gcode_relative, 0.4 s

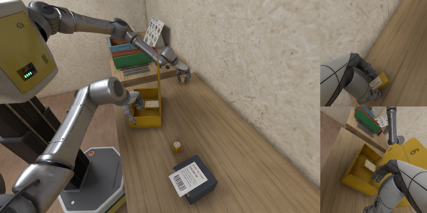R 483 -51 159, 16 -3 -99, 21 98 0, 73, tips 11 6 134, 26 95 135, 7 96 136, -11 43 71. L 757 433 18, 2 13 -99, -99 16 0, 26, tips 15 -29 134, 25 -70 136, 6 -71 135, -12 -71 131. Base. Camera 612 -515 614, -3 74 -67, 100 -1 -6

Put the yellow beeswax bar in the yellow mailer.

T1 G91 G1 X-11.1 Y-53.7 Z2.6 A0.0 B-0.5 C-3.1 S73.4
T2 G91 G1 X-0.3 Y-0.8 Z0.6 A0.0 B0.0 C0.0 S11.0
